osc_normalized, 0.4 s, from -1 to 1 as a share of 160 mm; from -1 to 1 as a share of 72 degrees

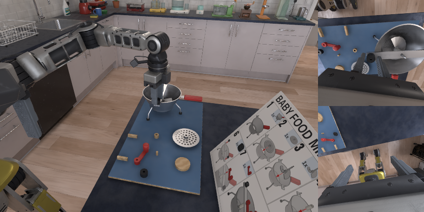R 331 -80 1222, 0 0 -100, 0 -100 0, 110. L 459 397 1043, 0 0 -100, 30 95 1, 33. Base. Camera 574 -219 1438, -14 81 -57, 98 18 2

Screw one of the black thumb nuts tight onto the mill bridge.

[0.000, 0.000, 0.000, 0.000, 0.000, 0.000, -1.00, -0.002, 0.002, 0.001, -0.004, 0.000, 0.662, 0.39, 0.000, 0.000, 0.000]
